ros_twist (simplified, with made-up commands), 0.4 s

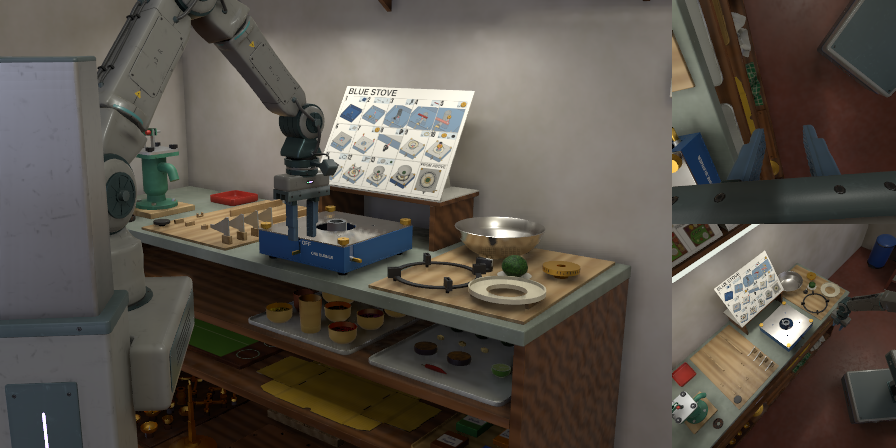R 448 -318 143, 0 1 -100, -63 77 1, 39. Base. Camera -1008 -275 508, 97 -7 -23, -8 -100 0

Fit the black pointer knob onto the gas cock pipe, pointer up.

twist: {linear: {x: 0.000, y: 0.000, z: 0.000}, angular: {x: 0.00, y: 0.00, z: 0.00}}
gripper: {position: 0.039}
cmd_vel: {linear: {x: 0.061, y: -0.001}, angular: {z: -0.087}}
